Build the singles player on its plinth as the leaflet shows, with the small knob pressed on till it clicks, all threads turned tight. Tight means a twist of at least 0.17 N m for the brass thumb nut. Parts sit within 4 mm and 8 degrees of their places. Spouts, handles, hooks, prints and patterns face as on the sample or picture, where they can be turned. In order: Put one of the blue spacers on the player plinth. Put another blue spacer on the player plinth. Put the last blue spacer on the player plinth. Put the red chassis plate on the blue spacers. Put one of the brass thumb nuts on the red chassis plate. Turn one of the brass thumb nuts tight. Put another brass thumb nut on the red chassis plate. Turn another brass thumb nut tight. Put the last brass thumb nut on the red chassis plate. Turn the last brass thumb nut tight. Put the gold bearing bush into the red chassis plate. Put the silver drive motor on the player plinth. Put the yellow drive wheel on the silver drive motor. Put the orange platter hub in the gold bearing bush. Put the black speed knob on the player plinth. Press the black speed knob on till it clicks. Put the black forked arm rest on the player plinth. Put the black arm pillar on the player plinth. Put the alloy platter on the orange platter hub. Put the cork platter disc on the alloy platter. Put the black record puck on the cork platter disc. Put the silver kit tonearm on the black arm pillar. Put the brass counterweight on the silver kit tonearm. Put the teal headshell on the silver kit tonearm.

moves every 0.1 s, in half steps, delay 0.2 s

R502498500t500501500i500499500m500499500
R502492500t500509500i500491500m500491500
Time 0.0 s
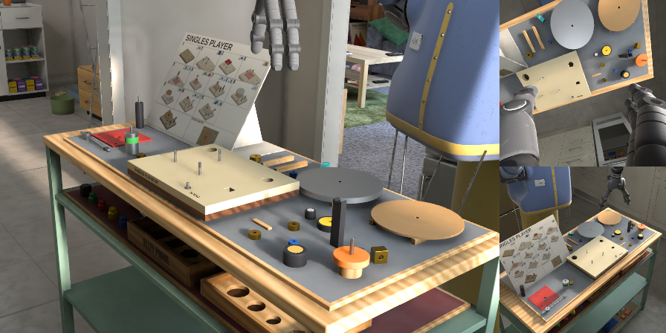C519 R511540531500600501527501404152t500408677i515590678m485590678e520435641

R504482499t500512500i500488500m500488500e516486498
R504482499t500511499i500489499m500489499e518482497
Rt500508499i500490499m500490499
Rt500506500i500489500m500489500
Rt500506500i500488500m500488500
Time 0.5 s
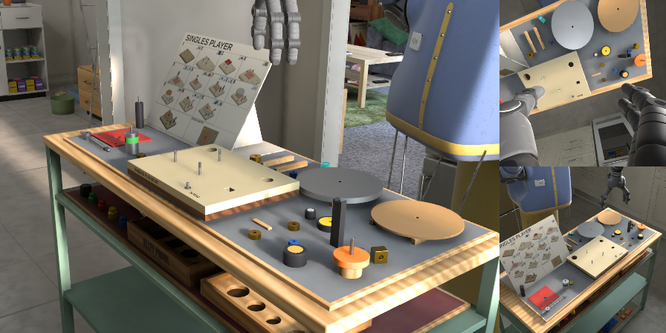C519 R512537531500600501527501404133t500421677i515576678m485576678e523432641

R502498498t500506500i500488500m500488500
Rt500507500i500488500m500488500
R504496499t500508500i500488500m500488500
R506494499t500509500i500488500m500488500
Rt500509500i500488500m500488500
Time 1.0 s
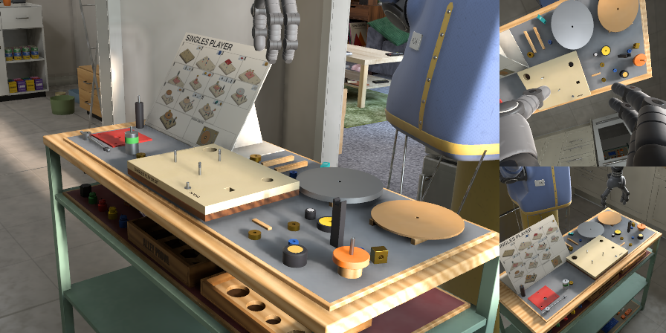C519 R511537531500600501527501404104t500431677i515558678m485558678e523432641

Rt500509500i500488500m500488500
Rt500510500i500488500m500488500
R504498499t500510500i500488500m500488500
Rt500511500i500488500m500488500
R504494499t500512500i500488500m500488500
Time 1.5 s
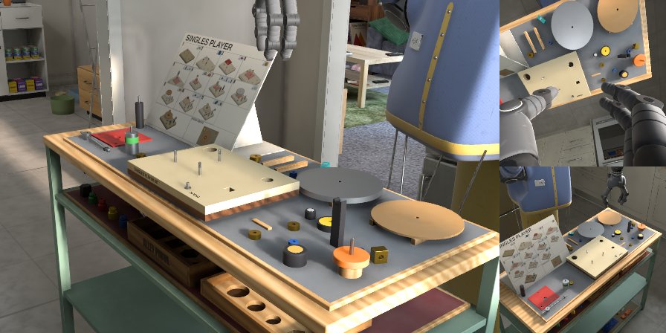C519 R512537531500600501527501404072t500446677i515540678m485540678e523432641

R502486498t500512500i500488500m500488500e499490496
R502474498t500512500i500494500m500494500e499478496
R504462499t500512500i500495500m500495500e497468496
R504454499t500513500i500496500m500496500e500462498
R502444500t500506500i500499500m500499500e502456498
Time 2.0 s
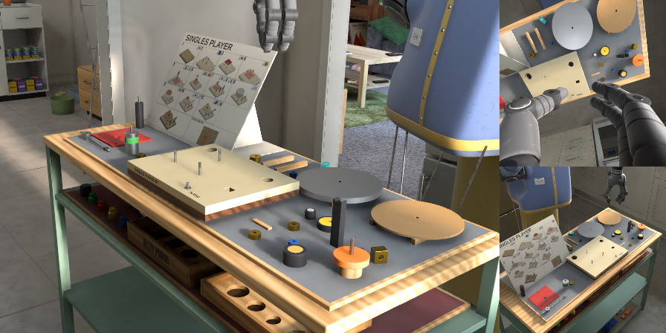C519 R512533531500600501527501404038t500464677i515525678m485525678e524429641

R504448499t500509497i500491498m500491498e502458498
R504454499t500517493i500484495m500484495e499460496
R502458500t500502500i500499500m500499500e497462496
R502458500t500507499i500497499m500497499e497462496
R504460499t500494504i500509503m500509503e497464496
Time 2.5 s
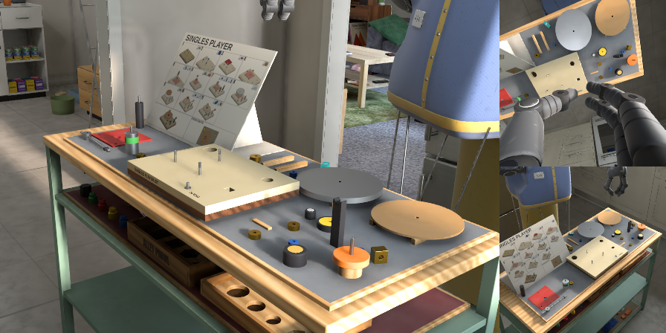C519 R512520531500600501527501404007t500483673i515512675m485512675e524417641

R504458499i500506502m500506502e497464496
R504460499e497464496
R504458499e497464496
R502458500e497464496
R502458500e497464496
